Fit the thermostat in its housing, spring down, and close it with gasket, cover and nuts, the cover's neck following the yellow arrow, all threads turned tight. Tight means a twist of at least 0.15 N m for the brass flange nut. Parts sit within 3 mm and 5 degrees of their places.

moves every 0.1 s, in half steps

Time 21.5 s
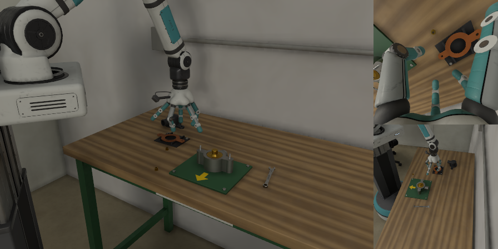C522 R493615532500600500557500582082t500451646i613463629m529540646r471539646l387463629e456467489

R453518565
R466526547
R480528527
R491524511500500500500
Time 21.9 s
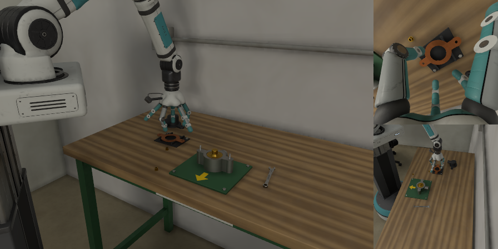C522 R485620544500600500557500582082t500451646i613463629m529540646r471539646l388463629e452473496

R497514500
hold
hold
hold
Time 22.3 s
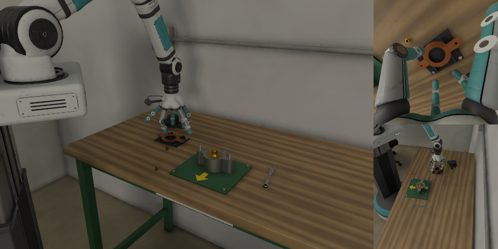C522 R485623544500600500557500582082t500451646i613463629m529540646r471539646l388463629e453475497

hold
hold
R494510498
R488524498
R487536500
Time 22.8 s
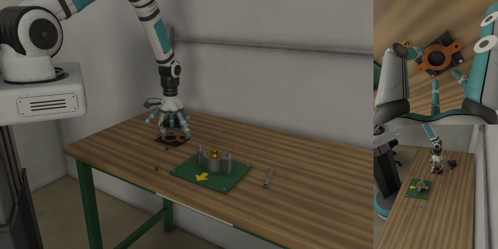C522 R483626544500600500557500582082t500451646i613463629m529540646r471539646l388463629e453477498

R490538499
R495530496
R500518497
hold
